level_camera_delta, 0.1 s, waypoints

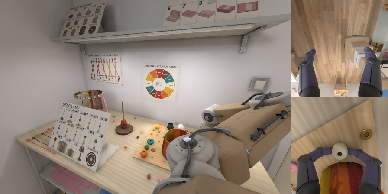R 306 539 455, 0 100 0, -79 0 -62, 32, tips 0 -24 129, 0 25 130. L -515 297 -283, 0 100 0, 36 0 93, 126, tips 0 75 146, 0 -74 147. Base. Head -69 19. Camera 551, 0 33 95, 100 0 0

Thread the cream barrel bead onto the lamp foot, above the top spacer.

R500492500500500500486t500508497i500488495 L500500500500500500500 B499500500 E500501
